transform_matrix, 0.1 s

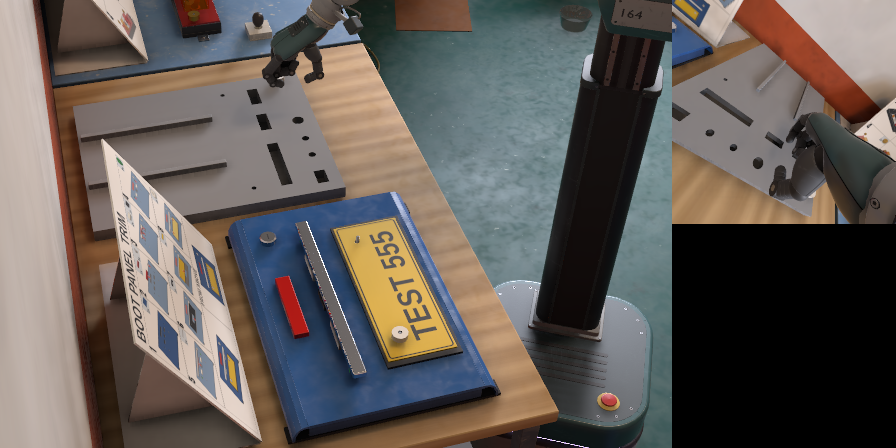R 56 -598 100, 1 0 -100, 53 -85 0, 23, tips 16 20 106, 16 74 108, 7 43 74, -10 40 66, -22 39 59. Base. Camera 1623 -111 1271, -71 -18 -68, -26 97 1
matrix: 0.846 0.533 0.006 0.056 0.533 -0.846 -0.001 -0.598 0.005 0.004 -1.000 0.100; gripper: 0.023; thumb: 0.016 0.020 0.106; index: 0.016 0.074 0.108; middle: 0.007 0.043 0.074; ring: -0.010 0.040 0.066; little: -0.022 0.039 0.059
base: 0.000 0.000 0.000

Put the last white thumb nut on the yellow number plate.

matrix: 0.854 0.520 0.005 0.008 0.520 -0.854 -0.001 -0.628 0.003 0.004 -1.000 0.101; index: 0.017 0.074 0.108; little: -0.021 0.038 0.059
